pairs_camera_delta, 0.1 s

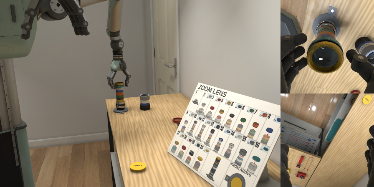R -214 -158 736, 4 97 24, 77 -19 61, 126, tips 0 -75 145, 23 74 147, 0 74 147, -23 74 147. L -120 -50 1693, 4 97 24, 91 -14 39, 68, tips 0 41 144, 23 -40 146, 0 -45 147, -23 -40 146. Base. Camera 1363, -5 -97 -24

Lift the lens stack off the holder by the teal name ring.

R: position x=+0 y=+0 z=+0 | L: position x=+0 y=+0 z=+0 grip=+4 thumb thumb_x=+0 thumb_y=+4 thumb_z=+1 index index_x=+0 index_y=-3 index_z=+1 middle middle_x=+0 middle_y=-2 middle_z=+0 ring ring_x=+0 ring_y=-4 ring_z=+0 | base forward=+0 left=+0 turn_left=+0.0
